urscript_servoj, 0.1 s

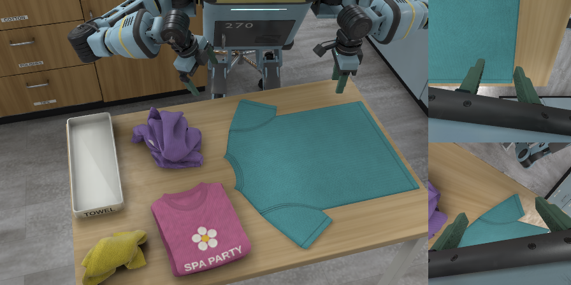R joints 102 55 -53 133 108 -93 20, 357 -170 920, -14 37 -92, -82 48 31, 110. L joints 137 54 -89 127 -76 95 -16, 403 219 928, 0 0 -100, -100 1 0, 48. Torso joints 316. Base. Camera 1426 -183 1828, -66 3 -75, 3 100 1
servoj([1.7853, 0.9644, -0.9239, 2.3156, 1.8874, -1.6275, 0.3506]) # right
rq_move(0) # right
servoj([2.3856, 0.9468, -1.5454, 2.2247, -1.3236, 1.6606, -0.2863]) # left
rq_move(144) # left
set_torso([0.316])
set_base([0.000, 0.000, 0.0000])

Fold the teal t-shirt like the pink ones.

servoj([1.9077, 0.8491, -1.0384, 2.3222, 1.8630, -1.6587, 0.3070]) # right
servoj([2.3839, 0.9479, -1.5461, 2.2255, -1.3251, 1.6589, -0.2868]) # left
